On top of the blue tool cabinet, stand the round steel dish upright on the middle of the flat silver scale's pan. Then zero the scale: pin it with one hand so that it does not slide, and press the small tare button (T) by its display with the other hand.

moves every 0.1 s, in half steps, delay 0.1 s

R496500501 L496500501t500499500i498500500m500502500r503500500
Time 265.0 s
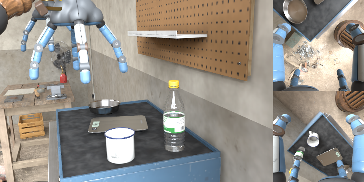C513 R465524423500600500471500596195t500390679i609500679m500609679r391500679e423469329 L410515546500600500529500404195t500610679i610500679m500390679r390500679e392489454

Lt500496501i492500502m500508502r508500502
L497502502t500477507i485500504m500515504r515500504
Lt500477507i485500504m500515504r515500504
L493500500t500476506i485500504m500515504r515500504
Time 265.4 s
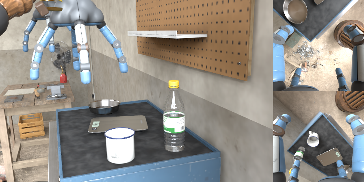C513 R465524424500600500471500596195t500390679i609500679m500609679r391500679e423469330 L411516546500600500529500404170t500592684i597500682m500403682r403500682e392489454

Lt500484503i484500503m500516503r515500503
Lt500489501i484500502m500516502r516500502
Lt500492500i484500502m500516502r516500502
Lt500494499i484500501m500516501r516500501
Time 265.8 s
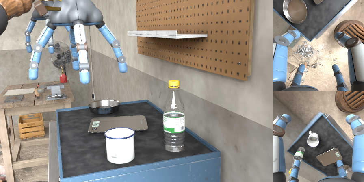C513 R465524423500600500471500596195t500390679i609500679m500609679r391500679e423469329 L410515546500600500529500404138t500576687i581500685m500419685r418500685e392489454

Lt500494499i485500500m500515500r515500500
Lt500493498
Lt500491498i492500499m500508499r508500499
Lt500490498i494500499m500506499r507500499
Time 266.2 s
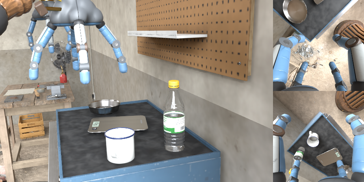C513 R465524423500600500471500596195t500390679i609500679m500609679r391500679e423469329 L410515546500600500529500404114t500568685i566500685m500434685r434500685e392489454

Lt500490497i494500499m500506499r506500499
Lt500491496i495500498m500505498r505500498
Lt500492496i496500498m500504498r504500498
L496500505t500493497i496500498m500504498r504500498
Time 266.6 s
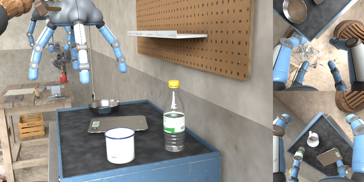C513 R465524423500600500471500596195t500390679i609500679m500609679r391500679e423469329 L410515546500600500529500404094t500555682i559500684m500441684r441500683e392489454

Li496500498m500504498r504500498
Li495500498m500505498r504500498
Li495500498m500505498r504500498
Li496500498m500504498r504500498
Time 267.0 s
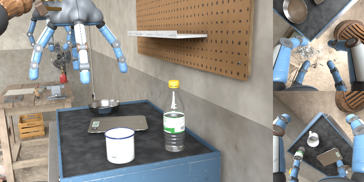C513 R465524423500600500471500596195t500390679i609500679m500609679r391500679e423469330 L410515546500600500529500404084t500550679i554500681m500446681r446500681e392489455

L497504502499498498500t500495499i492500498m500508498r508500498
L505520506500492493500t500490500i487500499m500513499r513500499e497488490
L511538512498486487500t500487499i486500499m500514499r514500499e496474481
L519554513497482482500t500497499i495500498m500505498r505500498e493466478
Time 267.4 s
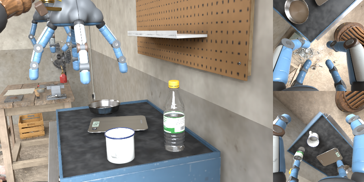C513 R465524423500600500471500596195t500390679i609500679m500609679r391500679e423469330 L412519547504600499533498406067t500543679i544500679m500456679r456500679e392487454

L525566517496478478500t500489496i483500494m500517494r517500494e492460476
L529578519498476477500t500497500i497500500m500503500r503500500e494474485
L534584520498474477500t500492498i489500497m500511497r511500497e497510490
L534586520498474477500t500487495i481500492m500518492r518500492e500534497
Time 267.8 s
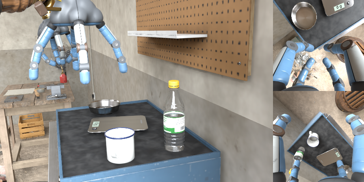C513 R465524423500600500471500596195t500390679i609500679m500609679r391500679e423469330 L419534550519598498548489413047t500534677i532500677m500468677r468500677e391479451

L534586520497474475500t500501501i500500501m500500501r499500501e501544494
Re504510505 L533588518497474475500t500497500i495500499m500505499r505500499e499546496
L532586516497476475500t500509505i515500507m500486507r486500507e498564497
L529584516498476477500i510500504e495568494
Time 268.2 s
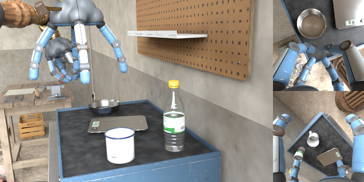C513 R465524423500600500471500596195t500390679i609500679m500609679r391500679e423469330 L429555555538593500562475426037t500530677i526500675m500474675r474500675e391489452

L526580515498476477500e494552492
L524570512499478478500e494536492
L522560509500484483500t500501500
L518548504500492490500
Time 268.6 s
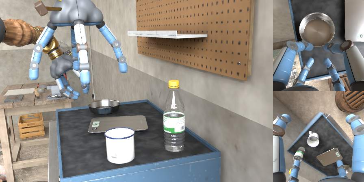C513 R465524423500600500471500596195t500390679i609500679m500609679r391500679e423469329 L436570557550586506569464437051t500535679i535500679m500465679r465500679e390497451

L512536503
L504520502
hold
hold
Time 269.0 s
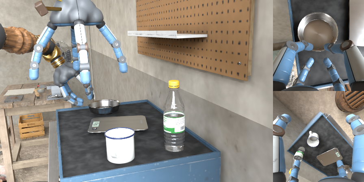C513 R465524424500600500471500596195t500390679i609500679m500609679r391500679e423469330 L438575558551586506569463437051t500536679i535500679m500465679r465500679e390500451

hold
hold
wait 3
L501512504t500496500i497500500m500504500r504500500
L505524506t500495500i495500500m500505500r505500500
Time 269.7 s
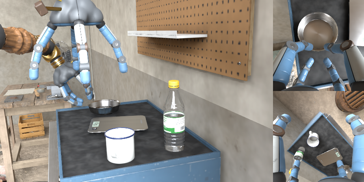C513 R465524423500600500471500596195t500390679i609500679m500609679r391500679e423469330 L438575558551586507569463437051t500536679i535500679m500465679r465500679e390501451

L508530507t500495500i495500500m500506500r505500500
L509530506t500495500i495500500m500506500r506500500
L508526504t500495500i495500500m500506500r505500500
L507524502t500495500i495500500m500506500r506500500
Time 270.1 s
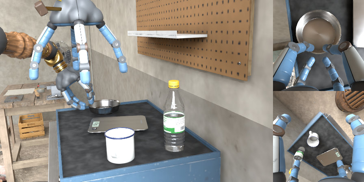C513 R465524424500600500471500596195t500390679i609500679m500609679r391500679e423469330 L440581559551586506569464437040t500530679i531500679m500470679r470500679e390504453

L504520502t500495500i494500500m500506500r506500500
L502514503t500495500i494500500m500506500r506500500
L500506503t500495500i494500500m500506500r506500500
Lt500495500i494500500m500506500r506500500
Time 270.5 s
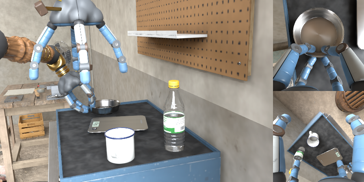C513 R465524423500600500471500596195t500390679i609500679m500609679r391500679e423469329 L442585559551586507569464437027t500524679i524500679m500477679r476500679e390507454

Lt500495500i494500500m500506500r506500500
Lt500495499i494500499m500507499r506500499
Lt500495500i494500499m500507499r507500499
Rt500501500 Lt500495500i494500499m500507499r506500499
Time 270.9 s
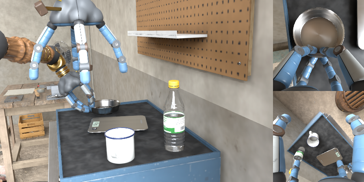C513 R465524423500600500471500596195t500390679i609500679m500609679r391500679e423469329 L442585559551586507569463437014t500518679i518500679m500484680r483500679e390507454

Rt500521508i490501504m500490504r510500504 Lt500501500i499500500m500503500r505500500
Rt500560512i469502511m500469511r531502511 Lt500498498i496499497m500504497r504500497
Rt500596503i442504512m499442512r558503512 Lt500497497i495499496m500505496r505500496
Rt500614475i430504506m499430506r570503506 Li495499497r504500497
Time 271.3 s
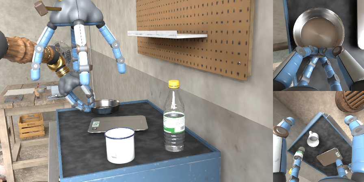C513 R465524423500600500471500596169t500412687i601501683m500601683r399500683e423469330 L442585559551586507569464437009t500516679i516501679m500487680r486500680e390507454

Rt500581471i450503502m499450502r550502502 Lt500497499
Rt500541478 Lr504500498
Ri497501500m500497500r503500500
Rt500501499i494500496m500495496r506500496
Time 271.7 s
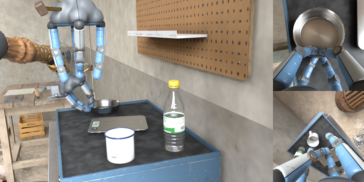C513 R465524423500600500471500596000t500523665i538505691m499538691r462503691e423469329 L442585559551586507569464437008t500515678i515501678m499488678r486500679e390507454

Rt500491506i493498483m500493483r507498483
Rt500485510i490496459m501490459r510497459
Rt500479513i502495448m501501448r498497448
Rt500483511i510497460m501502459r490498460
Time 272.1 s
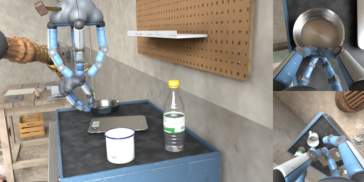C513 R465524423500600500471500596000t500520666i524503674m499530677r476502674e423469329 L442585559551586507569463437008t500515679i515501678m499488678r486500679e390507454

Rm500501476
Rt500494503i505500494m500506496r495500494
Ri502500497m500504496r498500497
R495500504i501500498 L497498502t500494497i491499496m501510495r510500495
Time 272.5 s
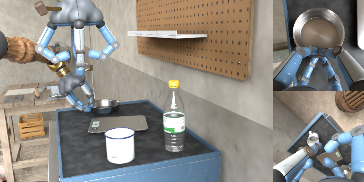C513 R465524423500600500471500596011t500502678i533500633m500533636r467500633e423469329 L442585559551586507569463437008t500515679i515501678m499488678r486500679e390507454

R494508512502506499500m500501496r499500499 L497484502t500485491i478499486m501523485r523500485
R491516522504514499500 L497468500t500477485i467499476m501534475r534500475e503480498
R488524531509520498500 L501452494500508500500t500478485m501534475r533500475e504472499
R486530538510524497500 L508442484501516502500i470496478m500533475r533501475
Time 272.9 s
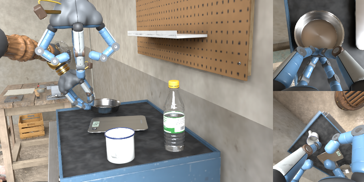C513 R465526426500600501476499597015t500500679i534500632m500534632r466500632e423470330 L442582559551586506569464437004t500513677i512503677m500489678r488499678e390504453

R482538546510526497500 L523450461501522502500t500480486
R481542551512526499500 L537466436498526501500
R480544554512526499500e510540520 L548484423498530501500r532502475
R480546554510526497500e508534521 L553494416500530500500e490496470
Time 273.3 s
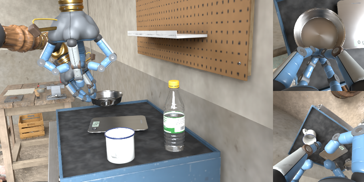C513 R462534436502600509495491599015t500500679i534500632m500534632r466500632e425477332 L447572550550587499559465427002t500512677i511503677m500490678r488499678e390499450

R480546554512526499500e508536521 L551498418500530500500
R479544555512526499500e508544521 L548498420500530500500
R480542554510526497500e508544521 L543500426498528501500i471495478
R481542551510526497500e505542521 L539502434497528500500
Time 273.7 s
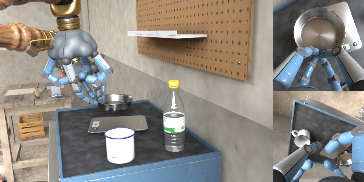C513 R458546449506598517518483597015t500500679i534500632m500534632r466500632e427484338 L461572529546588487539467414002t500512677i511503677m500490678r488499678e387498442

R481540549512526499500e503544515 L530514450499524498500
R482534543512526499500e502538513 L524524462499518498500
R484530536510526497500 L512532476499510498500
R487528532510526497500 L502534489i471494478m499532475
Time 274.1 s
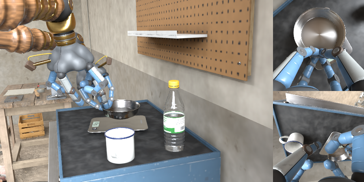C513 R455554459511597522537475590015t500500679i534500632m500534632r466500632e428491342 L468576518542588479525467409002t500512677i511503677m500490678r488499678e386501441

R487522527509522498500 L498526497
R489516523507516500500 L497518502
R492508513504508499500 L495508504
hold
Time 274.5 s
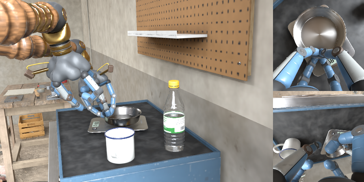C513 R454558464515595526549470582015t500500679i534500632m500534632r466500632e428494344 L468581517542588479524467409002t500511677i511502676m499490677r488499677e386504442

Lt500481487i472493479r532503476
hold
R497500502
hold
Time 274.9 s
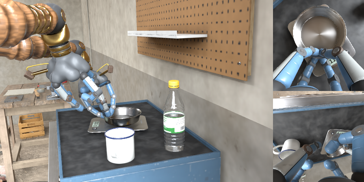C513 R454559465516595526550469581015t500500679i534500632m500534632r466500632e428495344 L468581517543588479524466409002t500512677i511502676m499490677r488499677e386504442

R495500504
hold
R495500504
hold
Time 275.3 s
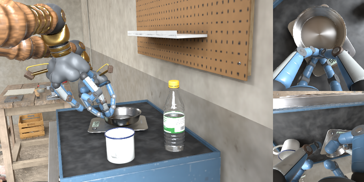C513 R454559465516595526550469581015t500500679i534500632m500534632r466500632e428495344 L468581517543588479524466409002t500512677i511502676m499490677r488499677e386504442

hold
hold
R497510510 L498502501t500489493i484496489m499519487r519502488
R499522518 Lt500499499i498500499m500502499r502500499
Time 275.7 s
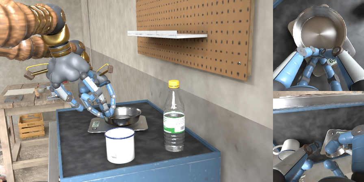C513 R454559465516595526550469581015t500500679i534500632m500534632r466500632e428495344 L468581517543588479524466409002t500512677i511502676m499490677r488499677e386504442

R501532529 Lt500501500i501500500m500499500r499500500
R503538535e503524530 L497500502t500501500i501500500m500499500r499500500
R505540544e503524538 L491488504t500501499i502499499m500498499r499500499
R505540551e503528548 L483474507t500502499i502499499m500498499r498500499
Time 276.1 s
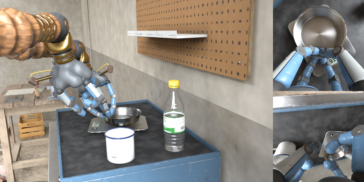C513 R455566471515595526550470581015t500500679i534500632m500534632r466500632e429499350 L468581517543588479524466409007t500514678i513503677m499488678r486499678e386504442

R503538555e502526550 L472458513496500495500t500507500i507498500m501491500r493501500
R505532554 L462456516494500489500t500509501i509497501r491501500
R504526549 L456488518493500488500i508498502r493501501
R503522545 L460526517493502488500t500502501i504499502m500496501
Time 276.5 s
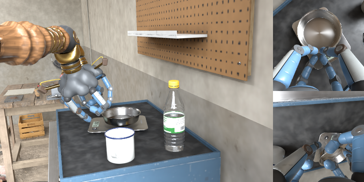C513 R457574482515595526550470581015t500500679i534500632m500534632r466500632e430502362 L463574519547586478523464410019t500520677i519501677m500481678r481500678e386500441

R502520540 L475546513493500488500r499500501
R503518535 L489548506493500488500e503522518
R502514526 L496538501
R500508520 L497526500
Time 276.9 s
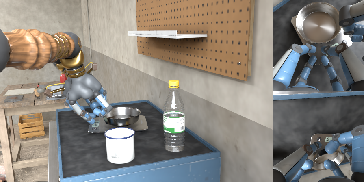C513 R458579491515595526550470581015t500500679i534500632m500534632r466500632e430505370 L458581521555580473519457412025t500523678i523500679m500478678r477500679e387504443

R498504511
L497510500m498497502
L498510501497500500500m497496503r495497503
Lm497495503r494497503
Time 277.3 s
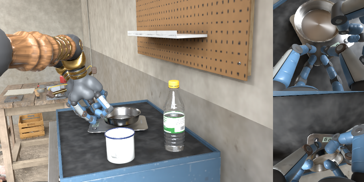C513 R458580493516595526550470581015t500500679i534500632m500534632r466500632e429506373 L458583521555579473518457412022t500522678i523500679m502480677r481502677e387506443

Lm496494503
Lm496493503r493496503
Lm495492504r492495504
L499508498500500500500m495491504
R498498501 Lm495491504r491494504
